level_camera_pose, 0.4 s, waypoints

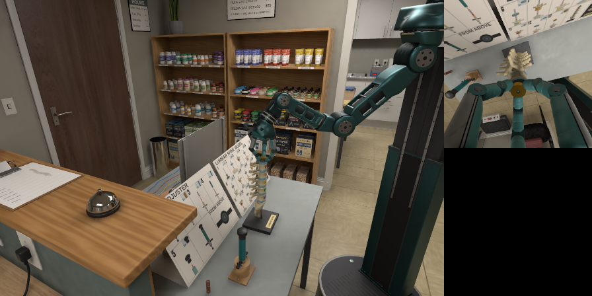R 161 452 1010, 0 100 -1, 96 0 28, 23, tips 0 -19 152, 17 10 151, -17 10 151. Base. Camera 780, -1 37 93, 100 3 0
R540613502500600499596500528023t500500500i500500500m500500500 B500500500

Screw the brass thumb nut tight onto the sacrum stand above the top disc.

R540613502500600500561500579025t500499500i501500500m499500500 B501500500
